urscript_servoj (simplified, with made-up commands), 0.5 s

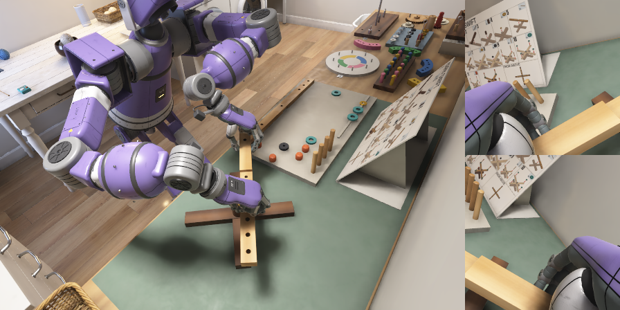R joints 103 54 -65 84 91 -64 -10, 605 -233 152, -6 9 -99, 80 60 1, 28, tips 16 26 124, 24 69 125, 7 70 125, -10 43 55. L joints 128 4 -99 104 67 -104 137, 475 -61 152, 6 -8 -99, -79 -61 0, 28, tips 15 -27 124, 23 -69 125, 6 -69 124, -10 -42 56. Torso joints 386. Base. Camera 876 -542 736, -49 52 -70, 79 61 -10
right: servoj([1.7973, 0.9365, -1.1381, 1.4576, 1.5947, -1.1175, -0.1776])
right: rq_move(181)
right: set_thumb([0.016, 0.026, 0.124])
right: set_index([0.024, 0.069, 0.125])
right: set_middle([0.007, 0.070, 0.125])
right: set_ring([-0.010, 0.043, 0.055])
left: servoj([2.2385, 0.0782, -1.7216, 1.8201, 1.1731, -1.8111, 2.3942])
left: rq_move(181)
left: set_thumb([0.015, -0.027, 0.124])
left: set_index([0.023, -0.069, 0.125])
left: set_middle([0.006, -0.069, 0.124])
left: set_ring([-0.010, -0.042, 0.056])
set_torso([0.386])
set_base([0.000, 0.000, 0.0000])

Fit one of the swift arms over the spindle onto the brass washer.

right: servoj([1.7996, 0.9694, -1.1061, 1.3693, 1.6893, -1.1786, -0.3613])
right: rq_move(221)
right: set_thumb([0.019, 0.057, 0.112])
right: set_index([0.021, 0.052, 0.120])
right: set_middle([0.006, 0.055, 0.119])
right: set_ring([-0.010, 0.042, 0.056])
left: servoj([2.2323, -0.0811, -1.6897, 1.6795, 1.2110, -1.8688, 2.4552])
left: rq_move(220)
left: set_thumb([0.019, -0.062, 0.108])
left: set_index([0.021, -0.051, 0.119])
left: set_middle([0.005, -0.051, 0.117])
left: set_ring([-0.010, -0.042, 0.057])
